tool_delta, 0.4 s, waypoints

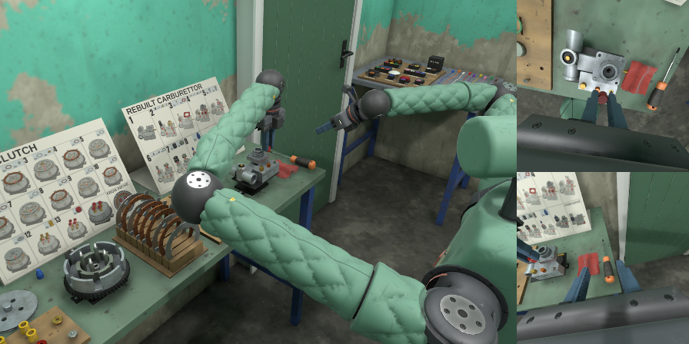R 236 610 1308, -62 62 49, 62 0 78, 48. L 44 637 1217, 0 100 0, 62 0 79, 17. Base. Camera 1626, 1 52 86, 100 -2 0

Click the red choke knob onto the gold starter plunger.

R500499501 L488523530500500500483 B500500500
